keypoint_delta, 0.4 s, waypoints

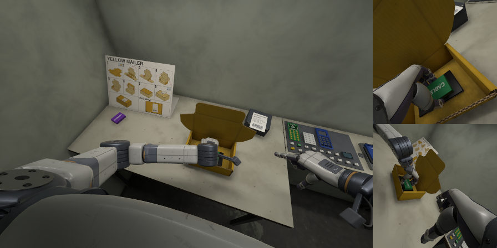R 348 482 179, -12 97 23, -44 -26 86, 72, tips 15 -12 123, 15 105 124, 7 44 74, -10 40 66, -22 39 59. L 118 645 315, 0 100 0, -31 0 -95, 45, tips 15 -14 125, 21 -75 125, 4 -74 125, -12 -74 122, -28 -71 109. Head 18 52. Camera 1533, 0 79 62, 100 0 0

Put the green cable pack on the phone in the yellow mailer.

R500500500498499505502501497t501501500i500500500m500500500r500500500l501500500 L500501501494500484503501513t500508499i500489500m500488500r500489500l500484500
